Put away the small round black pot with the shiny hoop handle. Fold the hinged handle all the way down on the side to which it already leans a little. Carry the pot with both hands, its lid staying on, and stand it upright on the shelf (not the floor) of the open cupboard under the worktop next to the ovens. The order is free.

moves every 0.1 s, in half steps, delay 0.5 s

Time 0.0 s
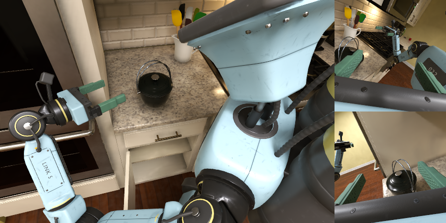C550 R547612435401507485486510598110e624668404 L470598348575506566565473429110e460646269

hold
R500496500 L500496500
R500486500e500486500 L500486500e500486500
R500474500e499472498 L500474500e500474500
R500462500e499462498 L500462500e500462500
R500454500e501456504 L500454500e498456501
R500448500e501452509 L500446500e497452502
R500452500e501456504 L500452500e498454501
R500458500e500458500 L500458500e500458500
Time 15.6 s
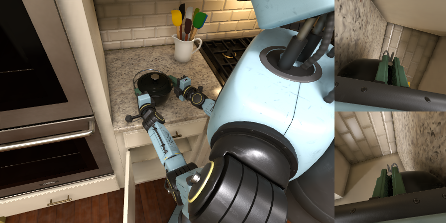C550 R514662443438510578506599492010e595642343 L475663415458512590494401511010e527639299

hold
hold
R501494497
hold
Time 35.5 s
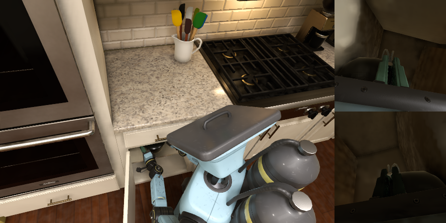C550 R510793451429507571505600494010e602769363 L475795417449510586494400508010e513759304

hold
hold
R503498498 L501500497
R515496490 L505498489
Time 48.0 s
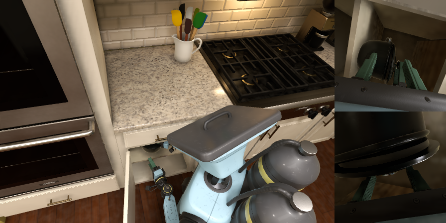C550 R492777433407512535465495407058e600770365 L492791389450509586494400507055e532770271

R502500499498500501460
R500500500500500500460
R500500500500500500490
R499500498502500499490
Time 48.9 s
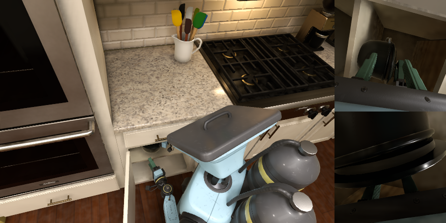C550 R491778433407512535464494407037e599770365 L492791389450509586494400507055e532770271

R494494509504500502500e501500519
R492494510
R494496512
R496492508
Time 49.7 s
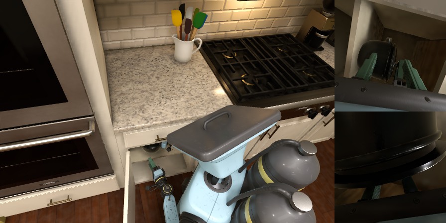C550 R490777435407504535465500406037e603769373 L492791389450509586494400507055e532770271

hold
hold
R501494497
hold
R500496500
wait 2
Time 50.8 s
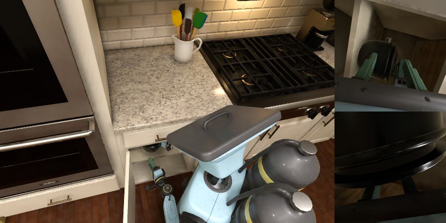C550 R490776435407504535465500406037e603769373 L492791389450509586494400507055e532770271

R501504497
R499500498
R500502500
R500504500
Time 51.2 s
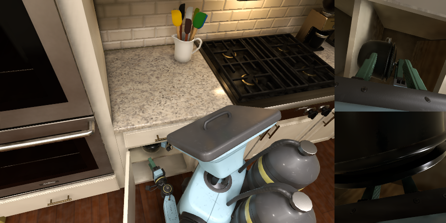C550 R490778435407504535465500406037e603769374 L492791389450509586494400507055e532770271

hold
R500498500500500500500
hold
hold
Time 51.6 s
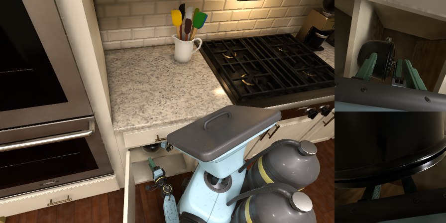C550 R490778435407504535465501406037e603769374 L492791389450509586494400507055e532770271

hold
hold
hold
R502498499498500501500
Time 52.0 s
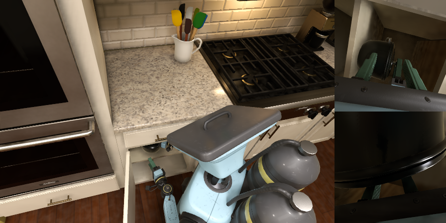C550 R490778435407504535465501406037e603769374 L492791389450509586494400507055e532770271

R502502499497500499527
hold
R500502500
R500502500500500500500
R502500499
R508498497
R517496493
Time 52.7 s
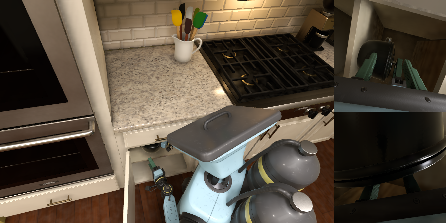C550 R490778435407504535465500406057e604769374 L492791389450509586494400507055e532770271

R533496487
R545498481
R550498470
R551500462
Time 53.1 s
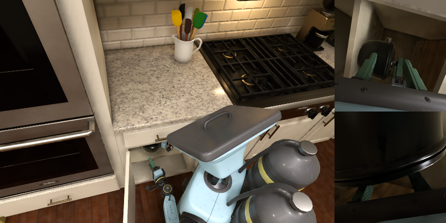C550 R491778435407504535465500406064e604769374 L492791389450509586494400507055e532770271

R551500458
R548500457
R543500463
R533500470
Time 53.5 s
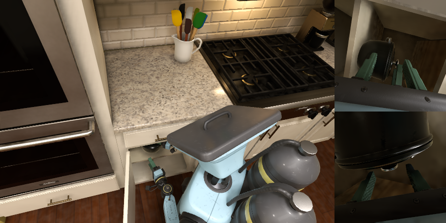C550 R501778429406505535465500406064e612767369 L492791389450509586494400507055e532770271

R521500481
R512500489
R507500495
hold
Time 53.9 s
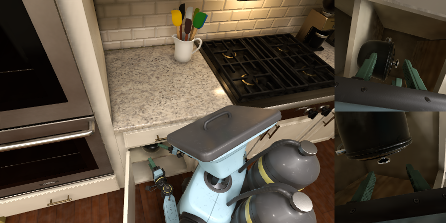C550 R510778421406504535465500406064e619763355 L492791389450509586494400507055e532770271

hold
hold
hold
hold
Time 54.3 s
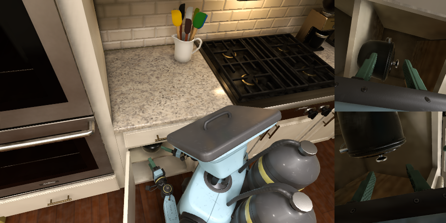C550 R513778418406504535465500406064e620762350 L492791389450509586494400507055e532770271

R498502501
hold
hold
hold
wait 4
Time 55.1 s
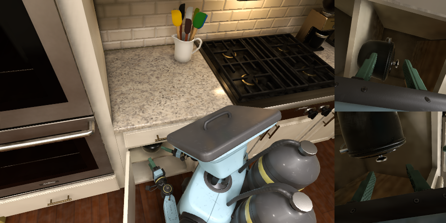C550 R513778418406504535465500406064e620762350 L492791389450509586494400507055e532770271

hold
hold
hold
hold
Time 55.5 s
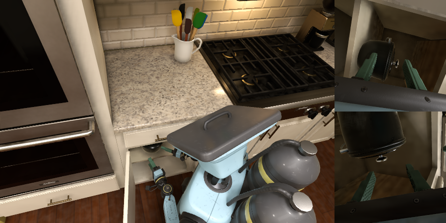C550 R513778418406504535465500406064e620762350 L492791389450509586494400507055e532770271

hold
hold
hold
hold
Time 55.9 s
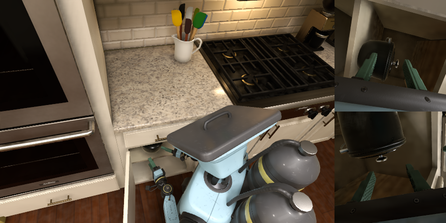C550 R513778418406504535465500406064e620762350 L492791389450509586494400507055e532770271

done
